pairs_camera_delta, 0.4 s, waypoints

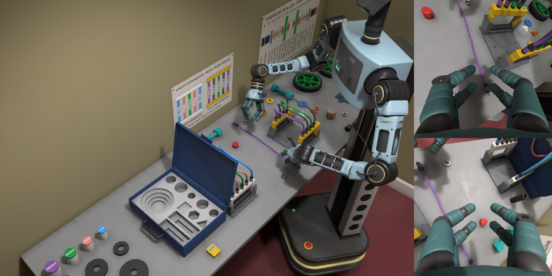R 212 -97 1946, -15 99 7, -91 -11 -40, 24, tips 18 -20 131, 19 20 131, -19 20 131, -19 -20 131. L 387 68 1885, -6 2 100, 88 -47 6, 24, tips 19 20 131, 19 -20 131, -19 -20 131, -19 20 131. Base. Camera 1447, 0 -73 -68

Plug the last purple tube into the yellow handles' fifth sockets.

R: position x=-32 y=-8 z=+123 rotation rx=+24.8 ry=-9.1 rz=-11.8 grip=-1 thumb thumb_x=+0 thumb_y=-1 thumb_z=+0 index index_x=+0 index_y=+0 index_z=+0 middle middle_x=+0 middle_y=+1 middle_z=+0 ring ring_x=+0 ring_y=+0 ring_z=+0 | L: position x=+19 y=+7 z=+28 rotation rx=-27.4 ry=-1.2 rz=-9.5 grip=-1 thumb thumb_x=+0 thumb_y=+0 thumb_z=+0 index index_x=+0 index_y=+0 index_z=+0 middle middle_x=+0 middle_y=-1 middle_z=+0 ring ring_x=+0 ring_y=+0 ring_z=+0 | base forward=+0 left=+0 turn_left=+0.0
